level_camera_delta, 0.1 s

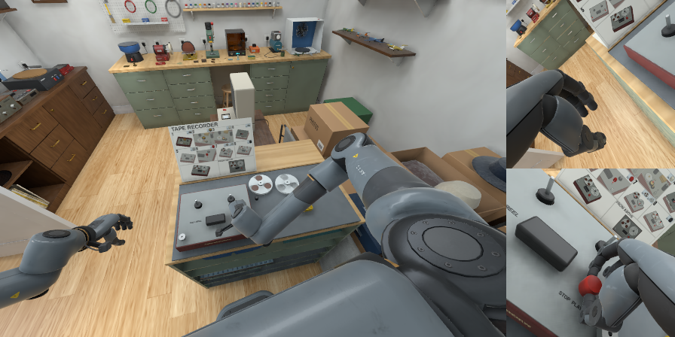R -70 682 316, 0 100 0, -29 0 96, 10, tips 17 27 107, 25 64 109, 6 45 63, -14 43 56. L -458 602 221, 0 100 0, 14 0 -99, 35, tips 17 -21 124, 26 -73 125, 6 -72 124, -15 -72 121. Base. Head -19 49. Camera 753, 0 75 66, 100 0 0

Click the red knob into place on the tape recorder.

R500508499499500500490t504522489i498478485m500500500r500500500 L500500500t500500500i500500500m500500500r500500500 B500500500
